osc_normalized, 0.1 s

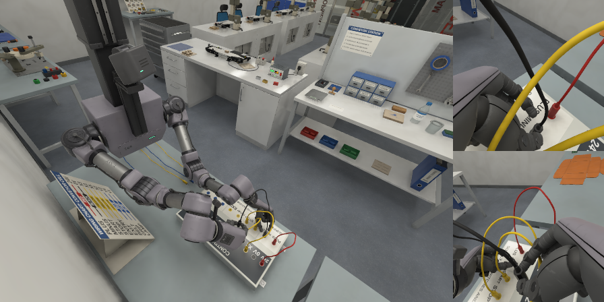R 682 61 234, -32 63 -71, 95 27 -18, 1, tips 14 36 124, 22 59 126, 5 44 67, -12 41 59, -28 39 54. L 732 200 91, 54 -43 -72, -43 -88 20, 10, tips 15 -29 124, 22 -65 126, 5 -43 73, -11 -41 64, -27 -37 58. Base. Camera 877 -248 936, -50 54 -68, 69 72 6

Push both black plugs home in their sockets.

[0.000, 0.000, 0.000, 0.000, 0.000, 0.000, 1.00, 0.000, 0.000, 0.000, 0.000, 0.000, 0.000, 0.000, 0.000, 0.000, 0.000, 0.000, 0.000, 0.000, 0.000, 0.000, -0.040, 0.034, 0.078, 0.000, 0.000, 0.000, 0.70, 0.000, 0.000, 0.000, 0.000, 0.000, 0.000, 0.000, 0.000, 0.000, 0.001, 0.003, 0.006, 0.000, 0.000, 0.000, 0.000, 0.000, 0.000]
